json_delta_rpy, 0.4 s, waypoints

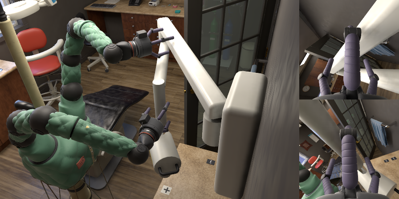R 632 68 1495, -3 100 0, 100 3 0, 102. L 596 256 1727, 68 73 0, 64 -59 -50, 102. Camera 981 -699 2199, -37 71 -60, 91 41 -8

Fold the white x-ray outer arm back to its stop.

{"right": {"position": {"x": 1.7, "y": -86.6, "z": -0.1}, "rotation": {"roll": 0.0, "pitch": 0.0, "yaw": 0.1}}, "left": {"position": {"x": -57.7, "y": -63.7, "z": 24.8}, "rotation": {"roll": 0.0, "pitch": 0.1, "yaw": 0.1}}}
